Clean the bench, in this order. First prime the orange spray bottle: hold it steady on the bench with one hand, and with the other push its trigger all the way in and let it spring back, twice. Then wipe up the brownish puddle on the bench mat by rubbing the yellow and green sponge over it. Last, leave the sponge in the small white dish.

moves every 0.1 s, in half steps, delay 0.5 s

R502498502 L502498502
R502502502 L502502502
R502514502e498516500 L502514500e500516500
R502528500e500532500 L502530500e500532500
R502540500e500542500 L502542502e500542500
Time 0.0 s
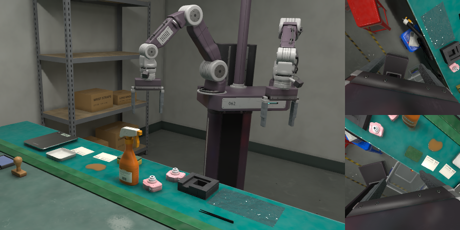C514 R474590591500600500402500481110e518482615 L606587549500600500402500482110e626492604

R502550500e494546497 L502550502e498544498
R502550502e494546497 L502550502e498544498
R502542502e498544500 L500544502e498544500
R502538502e500542500 L500540502e500542500
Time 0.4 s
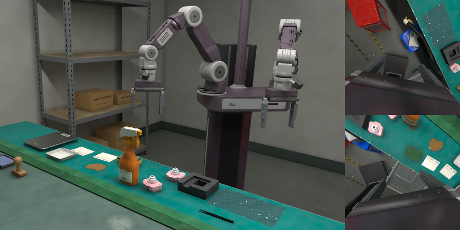C514 R474593591500600500402500481110e517485615 L606590549500600500402500481110e626495603

R502538502e500542500 L502538500e500542500
R502540500e498542500 L502540500e500542500
R502540500e498542500 L502540502e500542500
R502538502e500542500 L502538502e500540502
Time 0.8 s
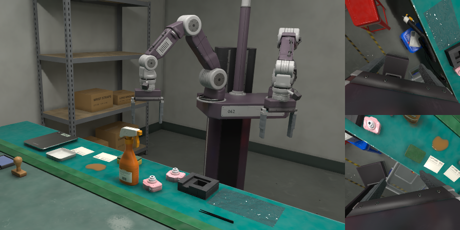C514 R474604591500600500402500481110e517495615 L606601549500600500402500481110e626505603

R502538502e500542500 L502538500e500542500
R502534502e502540502 L502534500e500540502
R502522500e506534503 L502524502e501534504
R500508500
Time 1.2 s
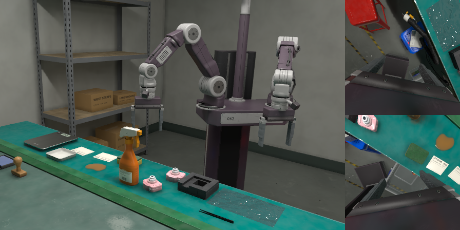C514 R474612591500600500402500481110e517503615 L606609549500600500402500481110e626513603

hold
hold
hold
hold
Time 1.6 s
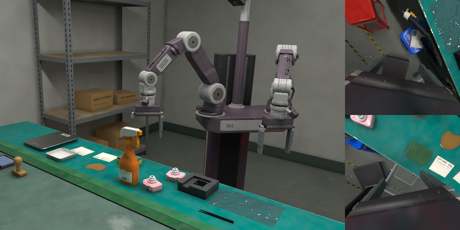C514 R474620591500600500402500481110e518512615 L606617549500600500402500481110e626522603

R502498502
hold
Re506508503 Le502508502
Re509514505 Le501514506
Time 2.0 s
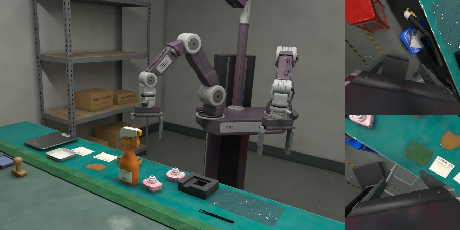C514 R474620591500600500402500481110e518512615 L606617549500600500402500481110e626522604

R502496500e511518508 Le503518508
Re513520508 L502496502e503520508
Re513526508 Le503526508
R502498502e515530508 Le503530508
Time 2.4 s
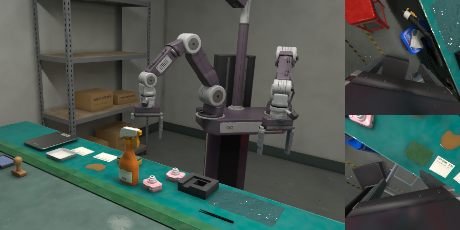C514 R474620591500600500402500481110e518512615 L606617549500600500402500481110e626522604

Re515532508 Le503534508
Re515534508 Le503536508
Re513536508 Le503536506
Re511536508 Le501536506
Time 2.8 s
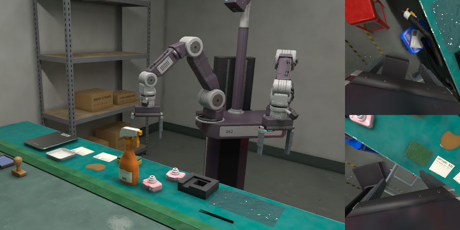C514 R474619591500600500402500481110e521517617 L606617549500600500402500481110e627527606

Re511534506 L502500500e501536504
Re509534505 Le501534504
R502500502e507530505 Le502532502
Re506526503 Le500528502
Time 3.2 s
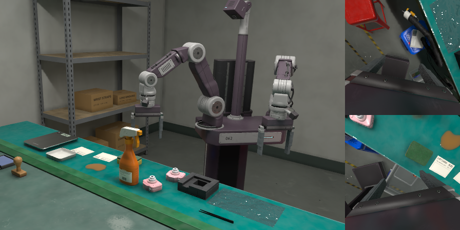C514 R474619591500600500402500481110e524524619 L606616549500600500402500481110e627534608

R502500500e504520503 L502502502e500522500
R502502500e502516500 Le500516500
hold
hold
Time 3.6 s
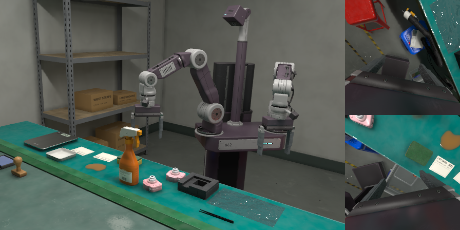C514 R474619591500600500402500481110e526529620 L606617549500600500402500481110e628540608

hold
hold
hold
R502500488494506499500 L486496500494508499491
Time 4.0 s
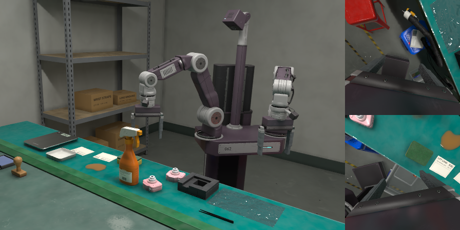C514 R474620591500600500402500481110e527534621 L606617549500600500402500481110e628544609

R502500472488514498500 L470494498488516498477
R501502460484522498500 L456490496482522500500
R504502452480526499500 L448488495480528499486
R505502448478526501500 L444488494478530499500
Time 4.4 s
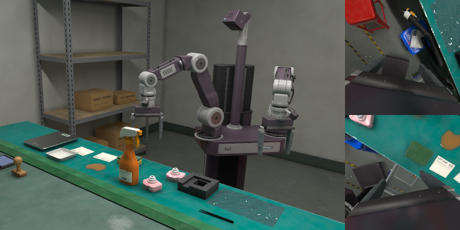C514 R474620591500600500402500481110e527534621 L606617549500600500402500481110e628545609

R503500446476526501500 L444488496478530501485
R501500446476528501500 L442486496477530503500
R499500445477528503500 L440486496477530505487
R500502443477526503500 L440488496479530505500
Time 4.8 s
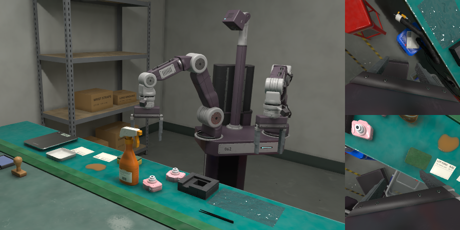C514 R474620584501600492400500493110e527534620 L599615548500600491400500494074e626543612

R498500443477526505500 L442488496479530507488
R496500441477526507500 L442488496479530509500
R494498439477528507500 L442486496479530509490
R491498434479528509500 L440486498481530509500
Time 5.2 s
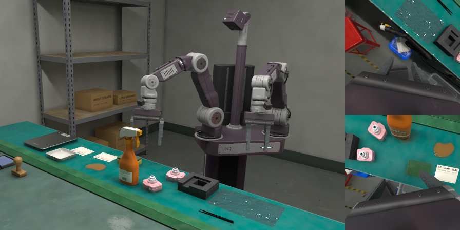C514 R474621571496596474401500516110e528534620 L585613547495596473402500519045e622540619

R487500432479526509500 L440488498480530511492
R487500436481524509500 L440490498480530513500
R488498442483522510500 L437490500482530514494
R490498454487518508500 L437488500482530514500
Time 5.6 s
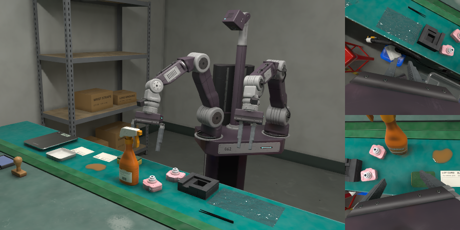C514 R473622560487592462405500533110e530533619 L573611546485591462407500538023e622538622

R492498467491512507500 L435490501484530516500
R498496482494506503500 L433490501483530518500
L431490501483530518492
R502496500 L431490503485528518500
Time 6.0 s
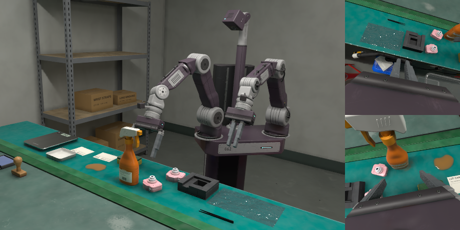C514 R470622546473585454413500550110e530534616 L560609546469584455418500557008e621537625

L431490503487526518500
L433492501487524518500
L435492501489524519500
L435492503489524519500
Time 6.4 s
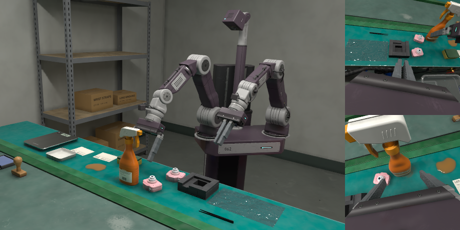C514 R469622540467581452418500557110e530535613 L546607546450574454432500574000e620538624

L433490505489524521500
L431490505491526525500
L431488505490526527500
L437486502490522529500
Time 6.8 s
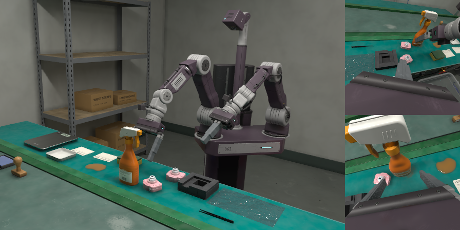C514 R469622540467581451418500557110e530535613 L531605546434563458447500585000e616541621

L445486503490518527500
L459488503493514523500
L471492502496510518500
L486494500
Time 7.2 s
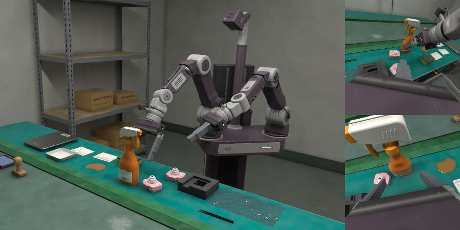C514 R469622540467581451418500557110e530535613 L515604547418548469465500594000e610549613

L496496501499502506500
L502496502
hold
hold
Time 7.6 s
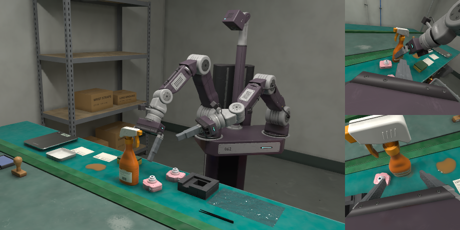C514 R469622540467581451418500557110e530535613 L506603548409534475474500597000e607554610

hold
L502496502
R502496502 L504496503
hold
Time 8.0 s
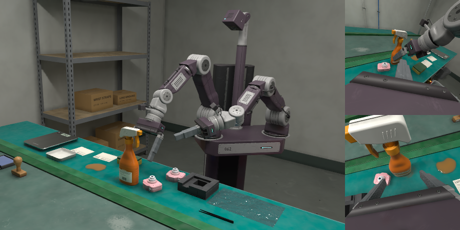C514 R469622540467581451418500557110e530535613 L505603548408531477475500597000e606556608

hold
hold
R494504487497500504500
R484512472493500505500
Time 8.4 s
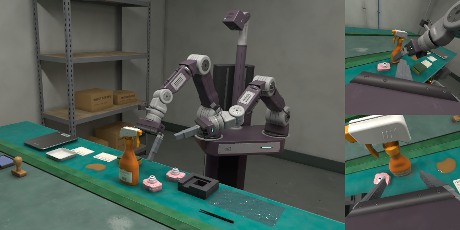C514 R469622540467581451418500557110e530535613 L505602548408531477475500597000e606556608

R473518458491500507500
R468520451489498507500
R475516458491498507500
R483508474493500505500
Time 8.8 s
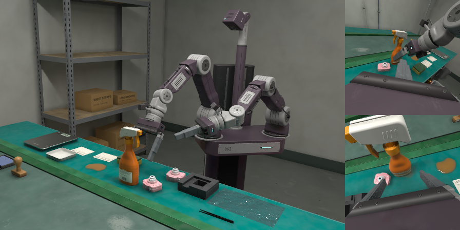C514 R468622539466580451418500557110e530535612 L505602548408531477475500597000e606556608

R494498487
R499496496
hold
R500496500498500502460
